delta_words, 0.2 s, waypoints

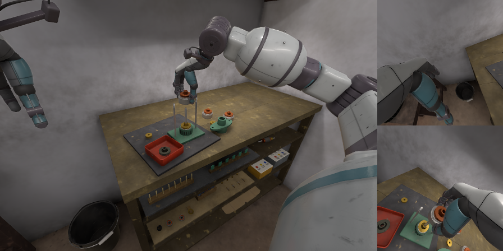R -10 249 626, -1 100 2, -59 -2 81, 50, tips 22 21 153, 35 92 154, 9 90 154. L -361 167 330, 0 100 0, 79 0 -61, 119, tips 22 14 152, 30 -130 154, 6 -130 154. Camera 449, 0 53 85, 100 0 0

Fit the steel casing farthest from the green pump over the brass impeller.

R left 1 down 31 near 2 tipaway 0 close 15t503537490i497479495m500482494 L right 0
